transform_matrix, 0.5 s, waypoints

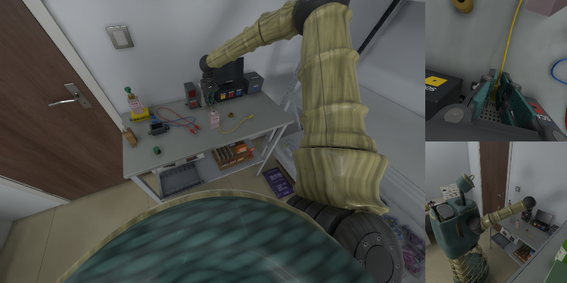R 845 -264 52, -2 0 -100, -5 100 0, 11. Base. Head -20 52. Camera 118 -26 614, 58 -21 -79, -34 -94 0
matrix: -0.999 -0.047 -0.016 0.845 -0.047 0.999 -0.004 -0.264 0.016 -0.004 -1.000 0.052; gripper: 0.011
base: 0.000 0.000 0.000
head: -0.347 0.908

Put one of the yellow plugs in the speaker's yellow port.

matrix: -0.999 -0.043 -0.004 0.848 -0.043 0.999 -0.004 -0.265 0.004 -0.003 -1.000 0.052; gripper: 0.000
base: 0.000 0.000 0.001
head: -0.347 0.907
